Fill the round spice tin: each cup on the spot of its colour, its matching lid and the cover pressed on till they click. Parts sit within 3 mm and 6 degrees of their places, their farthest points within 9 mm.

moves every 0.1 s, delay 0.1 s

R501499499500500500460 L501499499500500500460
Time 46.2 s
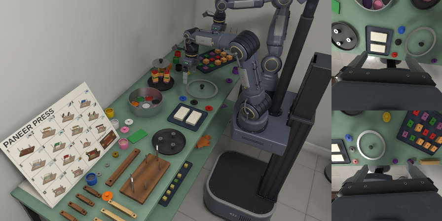C542 R575698622500600500544500590110e652630616 L532710550500600500544500590110e576630489

R501501497500500500460 L500500497500500500460
R500503494500500501460 L499502494500501500460
R499508486501500502460 L497506484500503501500
R497514476502501503460 L494511473501506501460
R495521466502501504460 L490517462501508501460
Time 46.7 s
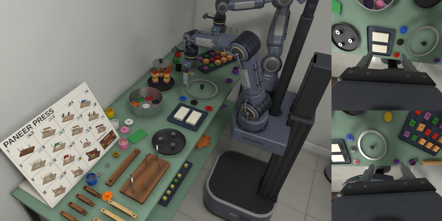C542 R574700619498600501544500590066e653630615 L531711546499600500546500589074e577630487

R494526459503501505467 L488522456501510502460
R494529454503501506500 L488524457501510502473
R494529452503501507500 L490522463501509502500
R493530453503501507500 L493516474501506501500
R493532454503501506500 L497510485500504501500
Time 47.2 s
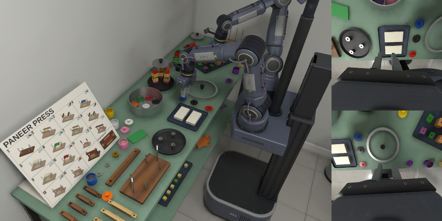C542 R571714597489599506546499589026e649629614 L525723526497600502560500580026e580630479

R494534455502501506500 L499504493
R494535458502502506500
R495536459503502506500
R495537459503501506500
R494537459503501507500
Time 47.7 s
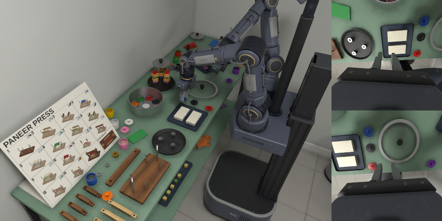C542 R567733574479597512548499588026e631630609 L524724523497600502562500579026e581630478

R494537460502501507500
R495534463502501506500
R496528469502501505500
R498519478
R499512487501501502500
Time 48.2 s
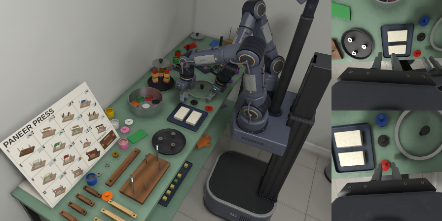C542 R564750556470594517549500587026e610635589 L524724523497600502562500579026e581630478

R500504495
hold
R501499500
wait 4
R502499501 L502499500
L502498501
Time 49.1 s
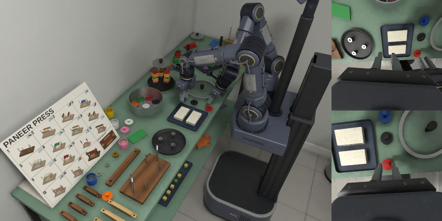C542 R564752553469593518550500587026e607636584 L524724523497600502562500579026e581630478

L502498501
hold
hold
R501507501
R501515501
R501521501e486510489
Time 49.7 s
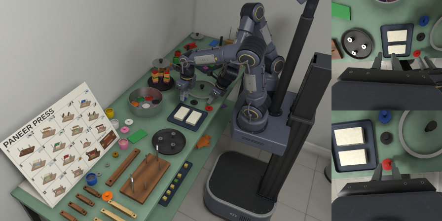C542 R564753554469593518550500587026e607636584 L524724523497600502562500579026e581630478

R501523501e485511488
R502520501e487509489
R502515501500500501474
R501508500
R501504500
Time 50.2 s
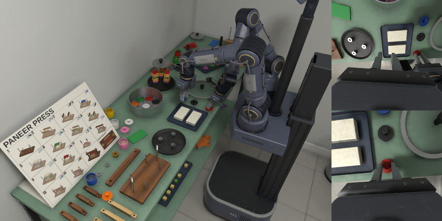C542 R564764554469593518550500587026e601641578 L524724523497600502562500579026e581630478

hold
hold
hold
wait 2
R501496501
R501491501
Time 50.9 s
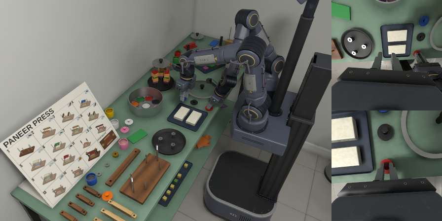C542 R564765554468593518550500587013e600641577 L524724523497600502562500579026e581630478

R501479501
R500469503
R498464511
R495466520
R492475533
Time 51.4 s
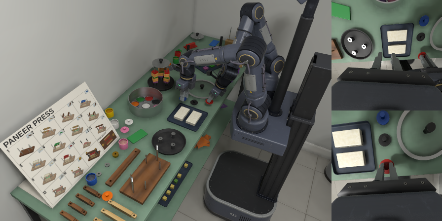C542 R563752557468593518550500587013e607636585 L524724523497600502562500579026e581630478

R489484543
R487490552
R487493554
R487495555
R486495555
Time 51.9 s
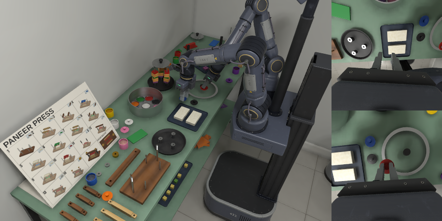C542 R557745581469593518550500587013e617633602 L524724523497600502562500579026e581630478

R486495555
R486494555
R486494555
R485494555
R486495554
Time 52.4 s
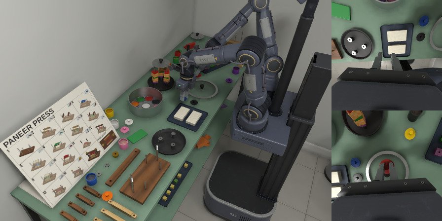C542 R549742609469593518550500587013e622635615 L525724523497600502562500579026e581630478

R486496555e502511524
R486498554
R486500554
R485501556
R486503555
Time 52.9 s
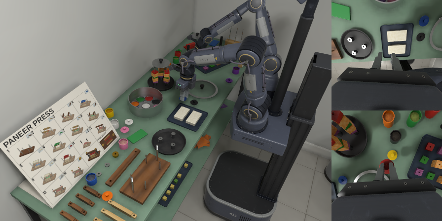C542 R541742638469593518550500587013e623640627 L525724523497600502562500579026e581630478

R486504555
R486504554
R486503555
R486503554
R486503555
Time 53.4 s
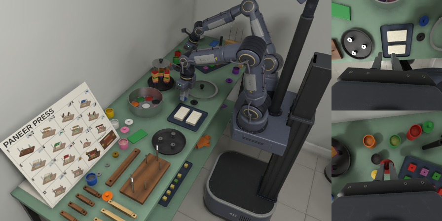C542 R533744666469593518550500587013e619651638 L525724523497600502562500579026e581630478

R485503555
R486503554 L501500499
R486503552
R488503545
R490502537
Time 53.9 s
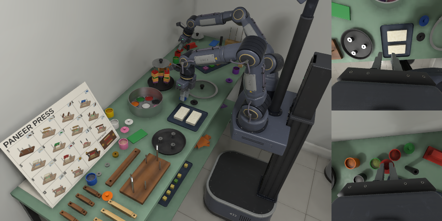C542 R525746694469593517549500587013e612667648 L525724523497600502562500579026e581630478

R494500523
R497499513
hold
hold
hold
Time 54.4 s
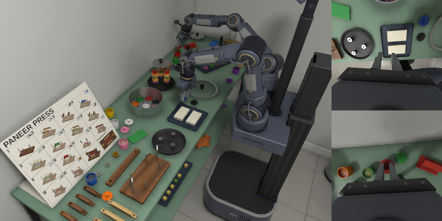C542 R523747703468593518550500587013e606678651 L525724523497600502562500579026e581630478

R501499500
hold
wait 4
R500498498
hold
hold
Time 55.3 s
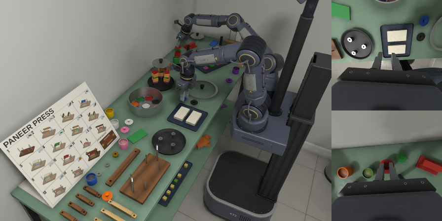C542 R523747703468593518550500587013e606678650 L525724523497600502562500579026e581630478

R501499499
hold
R501500499
R501506499
R501514499
R500518499
R500517499
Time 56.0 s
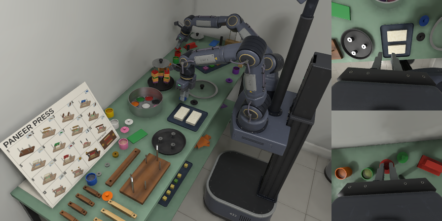C542 R523751703469593518550500587013e606679651 L525724523497600502562500579026e581630478

R500513499
R501510499
R501510498
R502511498
R502513498e500509504
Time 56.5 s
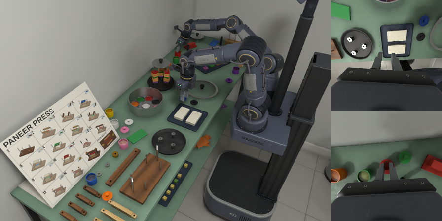C542 R522757703468593518550500587013e605682652 L525724523497600502562500579026e581630478

R503518498
R503522497
R503526497
R504526497
hold
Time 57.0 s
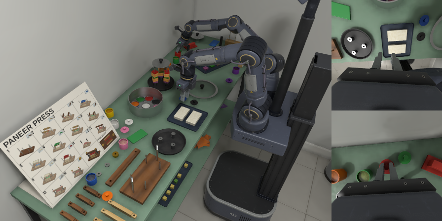C542 R522757703466592520550500587014e606682652 L525724523496600502562500579026e581630478

R504526497497499496500
hold
hold
R504522497
R504516497
R504502496
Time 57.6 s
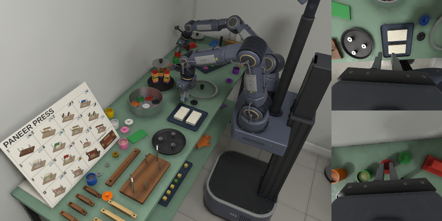C542 R522757703466592520550500587014e607682653 L525724523496600502562500579026e581630478

R504485495
R503468490
R503457483
R505464468500499500500
R505476456
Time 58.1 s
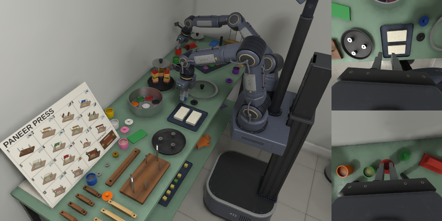C542 R523747699469593518549500587013e608675650 L525724523497600502562500579026e581630478

R506484447500498500500
R506488443500498500500
R507490441500498500500e511471482
R507491441e509475482
R507491442500498500500
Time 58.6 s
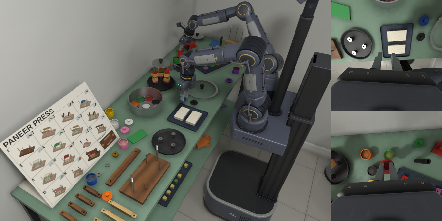C542 R526739673468593517547500588013e615656641 L525724523497600502562500579026e581630478

R506490441
R504491442499498499500
R499492442499498499500
R493494443500498500500
R488495442500498500500
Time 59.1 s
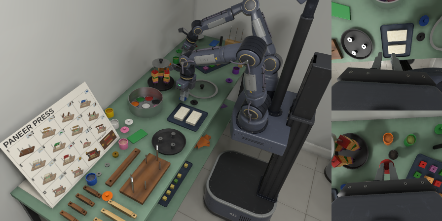C542 R528735643468593516544500590013e617646631 L525724523497600502562500579026e581630478

R484496445500498500500
R481496444500498500500
R479496443500498500500e476504480
R480496445499498500500
R480496446499498501500
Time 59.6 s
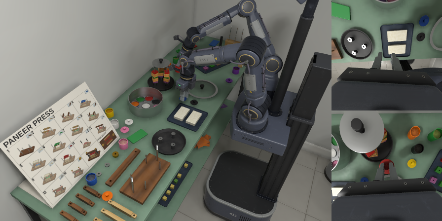C542 R519733614468593515541499591013e608644619 L525724523497600502562500579026e581630478

R480496444500498501500
R480496443
R480496444500498500500
R479496446
R478497451500498500500
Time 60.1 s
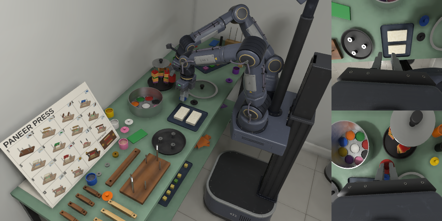C542 R509731585467593514539500592013e596648605 L525724523497600502562500579026e581630478

R472500461500498501500
R467503477500498501500
R459507496499498501500e470536488
R454509509499498500500e468545491
R456510516e471547490
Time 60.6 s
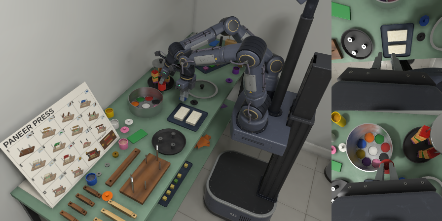C542 R492732569467593513535500594013e582660592 L525724523497600502562500579026e581630478

R463507514500499501500
R475504511
R486502507501499501500
hold
R500499501
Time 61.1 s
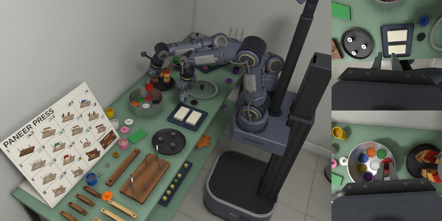C542 R475736574467594512534500594013e571679587 L524724523497600502562500579026e581630478

hold
hold
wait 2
R502499501
R503499502
hold
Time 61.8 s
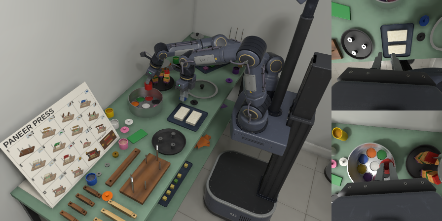C542 R475736575467593512533500594013e571680586 L524724523497600502562500579026e581630478

hold
hold
R502507501
R502517501
R502526502
